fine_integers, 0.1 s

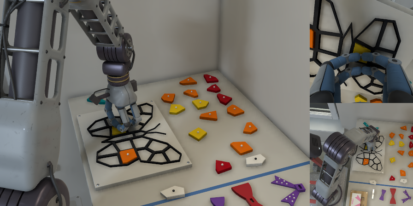R 574 405 820, 0 0 -100, -33 94 0, 1, tips 18 -9 130, 18 8 130, -18 7 130, -18 -7 130. Base. Camera 411 -519 1468, 23 82 -52, 95 -30 -5
57430,40487,81981,-5239,30961,-22,101,1842,-891,12998,1842,811,13025,-1842,740,12987,-1842,-738,12987,0,0,0

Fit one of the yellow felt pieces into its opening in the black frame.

57428,40486,81988,-5240,30958,-21,766,1842,-1340,13002,1842,1308,13027,-1842,1241,12991,-1842,-1238,12990,0,0,0
